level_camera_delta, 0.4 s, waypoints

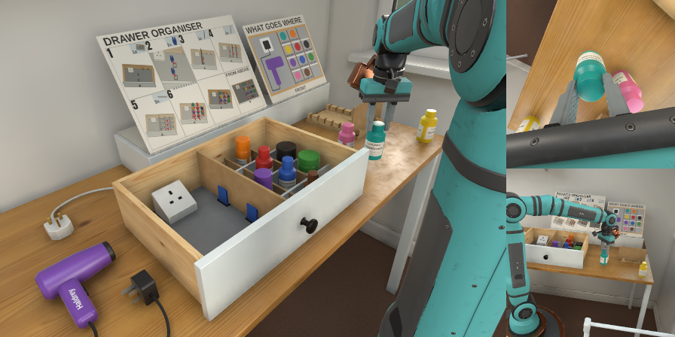R 313 374 786, -1 100 1, -100 -1 1, 33. Base. Camera 500, -2 53 85, 100 4 0

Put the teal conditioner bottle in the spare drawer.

R431402485499499500467 B500500500
